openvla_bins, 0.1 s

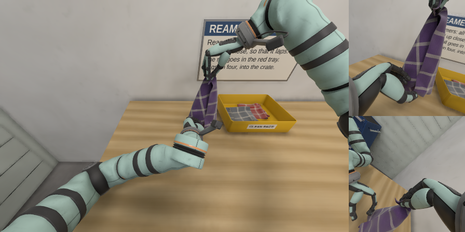R 109 -119 389, -13 73 67, -94 -30 15, 0, tips 12 37 105, 18 41 105, 3 42 107. L 102 36 469, 68 11 72, 58 52 -63, 28, tips 13 -19 104, 18 -60 105, 4 -60 105. Base. Head 0 30. Camera 489, 0 -77 -64

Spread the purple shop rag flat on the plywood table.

128 128 128 128 128 128 2 128 128 128 128 128 128 128 128 128 132 128 133 128 128 128 89 128 128 128 128 128 128 128 128 128 128 128 128 128 128
